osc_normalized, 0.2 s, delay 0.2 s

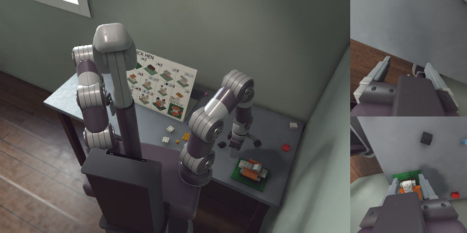R 294 -339 112, 0 -1 -100, 96 -27 0, 53. L 393 359 100, 0 0 -100, 0 -100 0, 94. Base. Camera -538 -251 1252, 64 15 -75, 24 -97 0

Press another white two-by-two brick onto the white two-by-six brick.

[0.056, 0.271, -0.002, -0.003, 0.001, -0.010, -0.14, 0.000, 0.000, 0.000, 0.000, 0.000, 0.000, -1.00, 0.000, 0.000, 0.000]
